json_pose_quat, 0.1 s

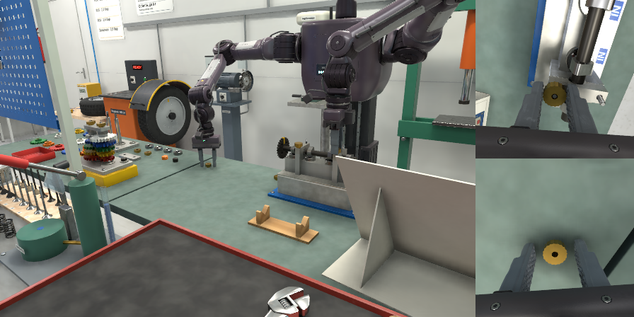R 321 -458 874, 1 1 -100, 50 -86 0, 42. L 386 118 1045, 0 1 -100, -100 -9 0, 24. Base. Camera 1321 496 1360, -74 -59 -32, -61 79 -5
{"right": {"position": [0.321, -0.458, 0.874], "rotation": [0.002, -0.965, -0.261, -0.004], "gripper": 0.042}, "left": {"position": [0.386, 0.118, 1.045], "rotation": [0.003, -0.740, 0.673, 0.001], "gripper": 0.024}, "base": [0.000, 0.000, 0.000]}

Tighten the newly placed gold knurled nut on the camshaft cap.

{"left": {"rotation": [0.001, -0.551, 0.834, 0.002], "gripper": 0.000}}
